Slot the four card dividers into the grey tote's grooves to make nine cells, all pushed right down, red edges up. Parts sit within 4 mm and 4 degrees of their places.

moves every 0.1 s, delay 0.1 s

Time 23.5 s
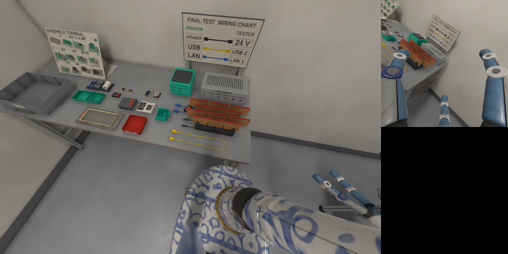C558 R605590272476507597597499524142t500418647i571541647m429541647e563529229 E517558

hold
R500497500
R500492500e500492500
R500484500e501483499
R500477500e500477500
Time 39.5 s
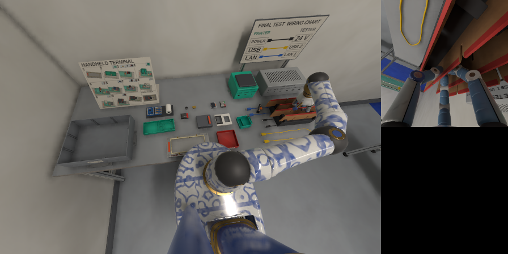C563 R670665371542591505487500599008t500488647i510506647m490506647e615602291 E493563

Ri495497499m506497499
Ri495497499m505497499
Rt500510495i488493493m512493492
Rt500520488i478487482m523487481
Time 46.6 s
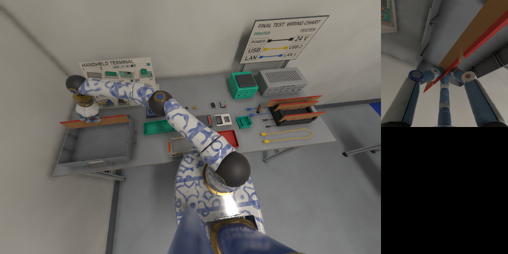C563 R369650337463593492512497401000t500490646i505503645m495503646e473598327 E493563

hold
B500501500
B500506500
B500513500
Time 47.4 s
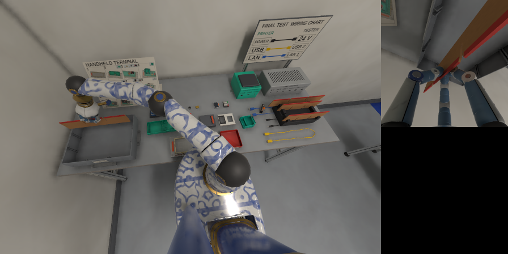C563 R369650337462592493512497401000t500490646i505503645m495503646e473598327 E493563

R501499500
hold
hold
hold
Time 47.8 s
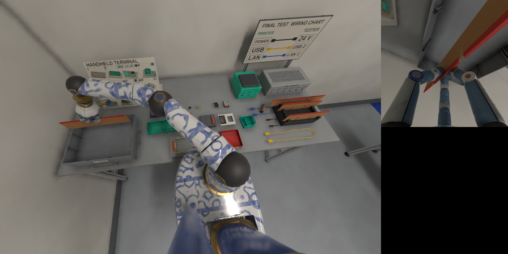C563 R369650337462592493512497401000t500490646i505503645m495503646e473598327 E493563

R500505496
R500511492501499500500
R501514490
R501513491
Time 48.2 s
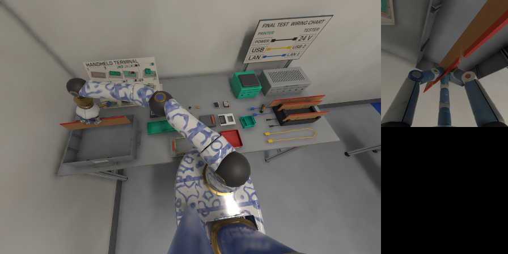C563 R369653335462592494512498401000t500490646i505503645m495503646e474600328 E493563

R500511495
R500510498
R499508500
R499506500
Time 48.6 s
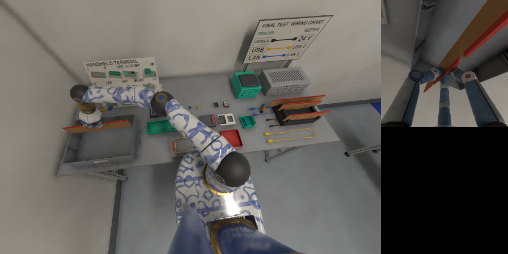C563 R369658333462592494512498401000t500490646i505503645m495503646e474602329 E493563

R498504499500500501500
R499503499500500502500
R500503500500500503500
R501504500500500503500
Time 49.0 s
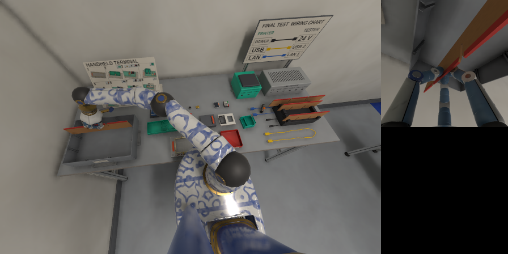C563 R368660333461592493513498401000t500490646i505503645m495503646e475603330 E493563

R502504500
R502503500500500501500
R501504501
R500506501
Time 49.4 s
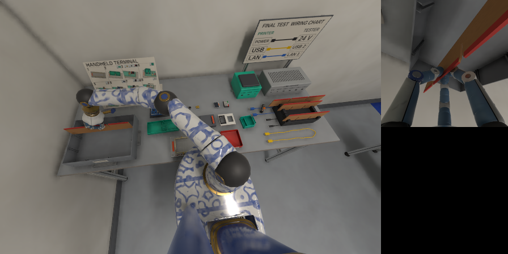C563 R369661333458591494512499401000t500490646i505503645m495503646e477603332 E493563

R500505500
hold
hold
hold
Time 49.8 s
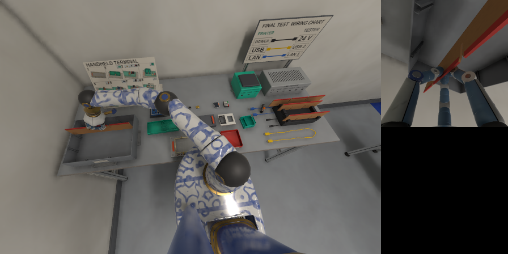C563 R369663333458591493513499401000t500490646i505503645m495503646e477604332 E493563

hold
R500505500
R500512500
R500519500e500513501
R501522500
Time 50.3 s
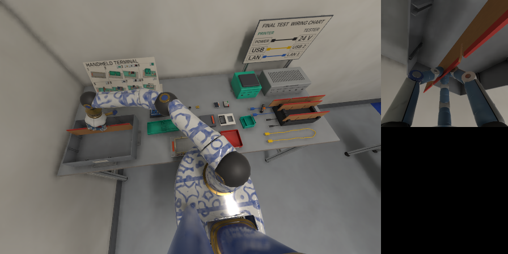C563 R369666333459591493513499401000t500490646i505503645m495503646e477605332 E493563

R500522501
R500521501
R500516500
R500512500
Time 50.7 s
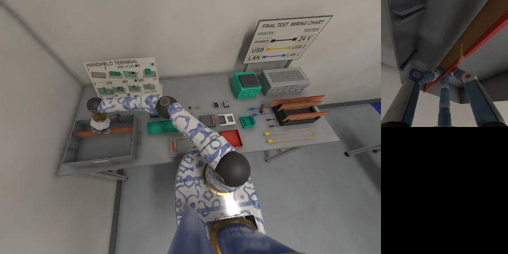C563 R369676333459591493513498401000t500490646i505503645m495503646e476611331 E493563

R500507500
R501504501
hold
hold
R500502500t500513493i484491489m516491488
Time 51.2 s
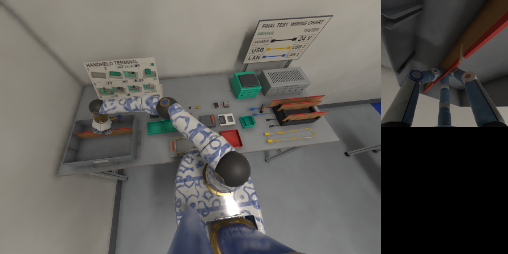C563 R369678333458591494513499401000t500490646i505503645m495503646e476612331 E493563

R500501500t500500501i499500500m501500500
R500500500t500499500i501500500m499500500
R500498500t500498500i501500500m499500500
R500495500t500498499i501500499m499500499
R501490501t500498499i502500499m498500499
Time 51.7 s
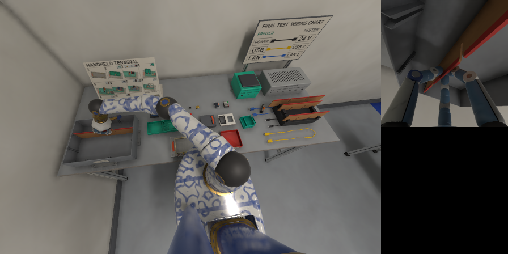C563 R369677333458591493513499401004t500487646i507505646m493505647e476612331 E493563

R502480501t500492500i509504500m490505500
R506471501500502500500t500486501i515508501m483508500e507487507
R520466503500506500500t500483501i520511500m481510500
R537466506499511500500t500490500i513507500m488507500
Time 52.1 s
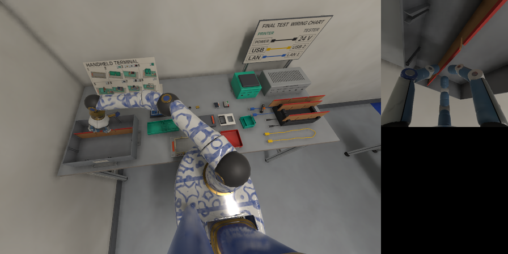C563 R373666334458591495508499400033t500474647i520512646m479512646e481605335 E493563

R552470510499515500500t500496500i506504500m495503500e550471531
R560474511499517500500e557471528
R564478511499518500500e559473523
R566480511499519499500e557474516
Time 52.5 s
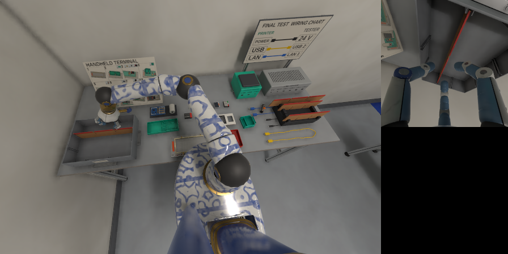C563 R396655339457590505484499401045t500470647i526516646m474515646e504593347 E493563

R566483511498519499500e557474510
R566485511498519499500e558475505
R567486511499519499500e558478501
R567487511499519499500e557481496
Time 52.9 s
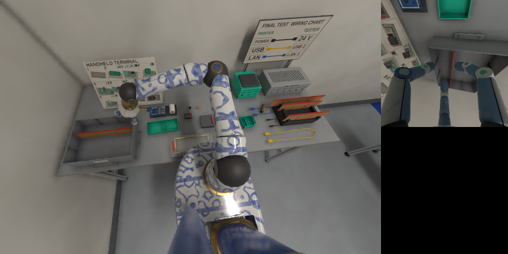C563 R420648343459590515461497408045t500470647i526516646m474515646e523585350 E493563

R567488512499520499500e558482492
R567489512499520499500e558483487
R567490512499520499500e558485483
R567491512499520500500e557488478
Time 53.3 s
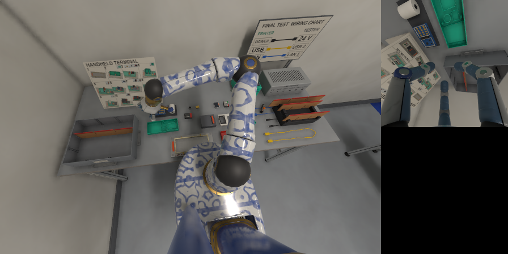C563 R452643349465590527433496425045t500470647i526516646m474515646e554575344 E493563

R566492512499520500500e556490474
R568493512499520500500e555493469
R567494511499520499500e553496466
R567495512499520499500e550498462
